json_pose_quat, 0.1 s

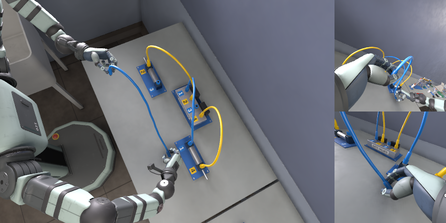R 548 -311 25, -9 56 -82, 98 18 2, 21, tips 12 22 104, 20 56 105, 6 56 105, -8 34 56. L 455 19 314, 8 -100 -3, -100 -8 -1, 8, tips 14 -30 104, 19 -51 105, 5 -50 105, -8 -36 47. Base. Camera 452 -400 1009, 17 26 -95, 91 -42 5
{"right": {"position": [0.548, -0.311, 0.025], "rotation": [0.223, -0.611, -0.734, -0.196], "gripper": 0.021, "thumb": [0.012, 0.022, 0.104], "index": [0.020, 0.056, 0.105], "middle": [0.006, 0.056, 0.105], "ring": [-0.008, 0.034, 0.056]}, "left": {"position": [0.455, 0.019, 0.314], "rotation": [0.468, 0.527, -0.489, 0.514], "gripper": 0.008, "thumb": [0.014, -0.030, 0.104], "index": [0.019, -0.051, 0.105], "middle": [0.005, -0.050, 0.105], "ring": [-0.008, -0.036, 0.047]}, "base": [0.000, 0.000, 0.000]}

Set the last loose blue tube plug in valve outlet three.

{"right": {"position": [0.548, -0.312, 0.026], "gripper": 0.016, "thumb": [0.013, 0.027, 0.104], "index": [0.020, 0.053, 0.105], "middle": [0.006, 0.054, 0.105]}, "left": {"gripper": 0.000, "thumb": [0.015, -0.048, 0.097], "index": [0.018, -0.041, 0.102], "middle": [0.005, -0.040, 0.100], "ring": [-0.008, -0.035, 0.048]}}
